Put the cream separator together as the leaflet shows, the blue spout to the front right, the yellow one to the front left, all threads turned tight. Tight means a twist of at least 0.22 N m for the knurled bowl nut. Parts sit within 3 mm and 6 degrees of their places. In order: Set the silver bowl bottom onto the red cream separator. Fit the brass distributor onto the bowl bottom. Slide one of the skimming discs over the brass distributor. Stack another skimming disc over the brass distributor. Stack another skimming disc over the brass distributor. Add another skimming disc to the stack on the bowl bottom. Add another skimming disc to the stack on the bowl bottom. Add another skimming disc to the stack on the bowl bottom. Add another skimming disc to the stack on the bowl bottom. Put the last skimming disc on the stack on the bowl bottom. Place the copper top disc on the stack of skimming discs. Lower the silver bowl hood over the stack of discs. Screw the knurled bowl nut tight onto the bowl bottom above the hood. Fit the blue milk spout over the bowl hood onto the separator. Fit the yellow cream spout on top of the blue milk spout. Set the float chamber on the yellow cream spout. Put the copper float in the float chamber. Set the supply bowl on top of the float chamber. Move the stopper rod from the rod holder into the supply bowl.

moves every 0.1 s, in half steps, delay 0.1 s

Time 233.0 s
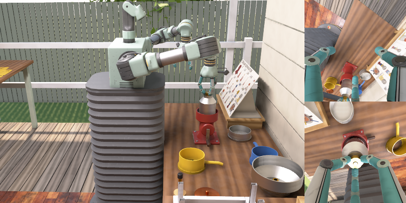C521 R571644654500600500415500447027t500479646i520511647m482510646e554570587 L547628737500600500554500584108t500562647i554469647m446469647e512590794

R497498497500588500500t500512494i483492492m516491492
Rt500514494i481491491m518490491
Rt500515493i481490490m519489490
hold
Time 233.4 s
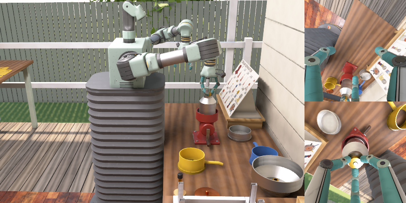C521 R571644654500600500402500482027t500479646i520511646m482510646e554571586 L548628737500600500554500584108t500562647i554469647m446469647e512590794

hold
R497498497500516500500t500518491i477488487m522488487
R497498497500532500500t500526485i468483478m532482477
R497498497500544500500t500527485i467482477m533481476
R497498497500546500500t500527484i467482476
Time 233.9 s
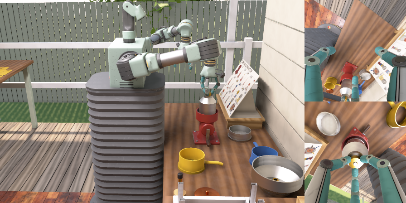C521 R571644654500600500400500493026t500480646i519511646m482510646e554572586 L547628737500600500554500584108t500562647i554469647m446469647e512590794

R496498498501546498500
R496496498501546498500
R496496498500548500500
R497496497500548500500
